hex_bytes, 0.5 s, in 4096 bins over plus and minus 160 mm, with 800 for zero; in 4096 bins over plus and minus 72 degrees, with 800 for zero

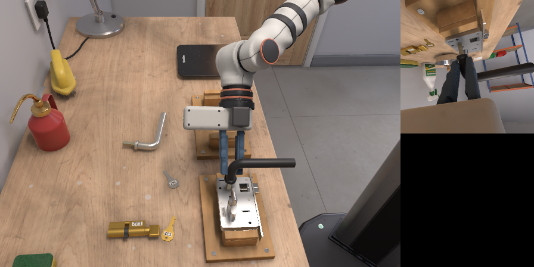R 88 508 388, 1 68 -74, 100 5 6, 17. Camera 616, 3 73 68, 100 -4 0

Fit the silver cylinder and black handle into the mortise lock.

8487E98607E582C818FFF
